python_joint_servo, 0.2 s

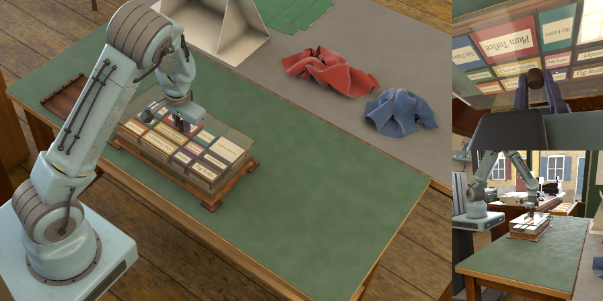R joints 18 34 28 120 -39 38 22, 492 26 118, 1 0 -100, -2 -100 0, 23. Torso joints 584. Base. Camera -266 -661 1219, 53 37 -76, 60 -80 3
arm.servo_j([0.315, 0.585, 0.489, 2.096, -0.675, 0.658, 0.384])
arm.gripper.move(0.023)
torso.move(0.584)
base.move(0.000, 0.000, 0.000)

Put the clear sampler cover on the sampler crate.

arm.servo_j([0.291, 0.610, 0.460, 2.103, -0.692, 0.620, 0.418])
arm.gripper.move(0.000)
